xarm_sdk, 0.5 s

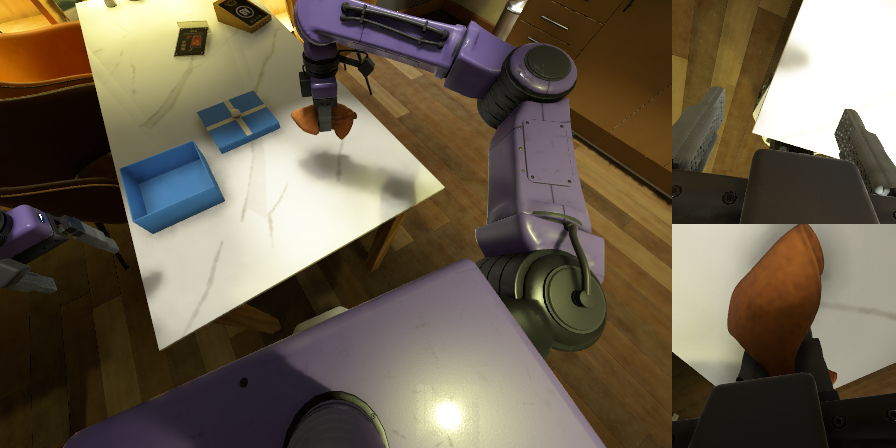R 562 -187 912, 0 0 -100, 97 -26 0, 20. L 399 338 913, 0 0 -100, 33 -94 0, 94. Base. Head -23 63. Camera 108 -24 1314, 42 -18 -89, -39 -92 0
right.set_servo_cartesian([562.0, -186.5, 911.5, -179.9, -0.1, 74.9])
right.set_gripper_position(178)
left.set_servo_cartesian([398.7, 338.5, 912.6, 179.9, 0.1, 19.3])
left.set_gripper_position(850)
base.move(0.0, 0.0, 0.0)
head.move(-22.9, 63.0)

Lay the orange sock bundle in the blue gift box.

right.set_servo_cartesian([562.3, -186.9, 911.1, -179.9, -0.1, 74.9])
right.set_gripper_position(157)
left.set_servo_cartesian([399.0, 338.4, 912.5, 179.9, 0.1, 19.3])
base.move(1.2, 0.0, 1.5)
